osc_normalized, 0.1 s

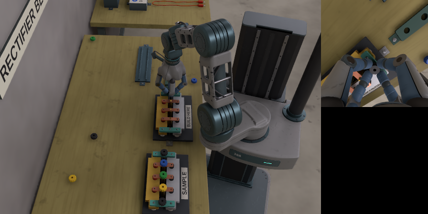R -51 -337 67, 0 0 -100, -34 94 0, 21, tips 0 -19 157, 20 0 157, 0 21 157, -20 0 157. Base. Camera 959 -83 1122, -64 -19 -75, -30 96 1

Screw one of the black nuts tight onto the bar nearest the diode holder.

[0.000, 0.000, 0.000, 0.001, -0.002, -0.332, 0.92, 0.000, 0.000, 0.000, 0.000, 0.000, 0.000, 0.000, 0.000, 0.000, 0.000, 0.000, 0.000, 0.000, 0.000, 0.000]
